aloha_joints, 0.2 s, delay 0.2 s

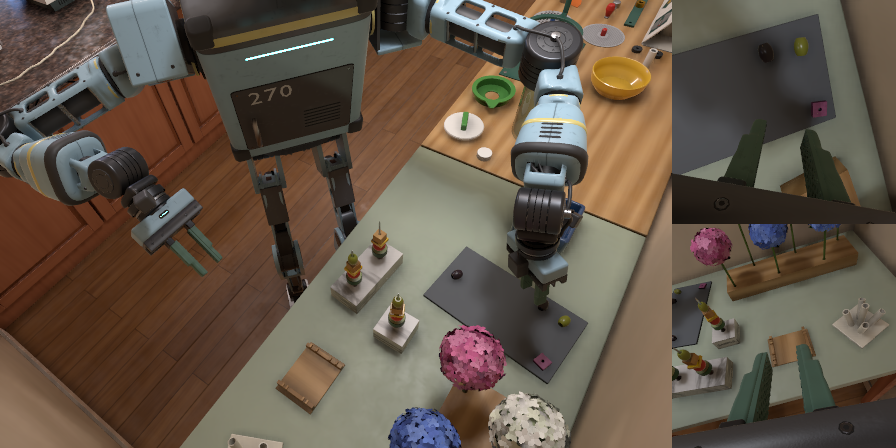R joints 52 77 -36 138 -120 47 28, 449 -242 291, 67 46 -58, 57 -82 0, 24. L joints 106 40 -104 76 80 -70 -48, 612 317 146, 21 11 -97, 98 3 21, 33. Torso joints 476. Base. Camera 941 -108 972, -59 11 -80, 28 96 -7
[1.843, 0.701, -1.807, 1.328, 1.392, -1.223, -0.842, 0.30, 0.900, 1.336, -0.622, 2.404, -2.102, 0.824, 0.491, 0.22, 0.476, 0.000, 0.000, 0.000]

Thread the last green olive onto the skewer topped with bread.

[1.705, 0.681, -1.739, 1.003, 1.491, -1.127, -1.004, 0.30, 0.900, 1.337, -0.622, 2.404, -2.102, 0.823, 0.491, 0.22, 0.476, 0.000, 0.000, 0.000]
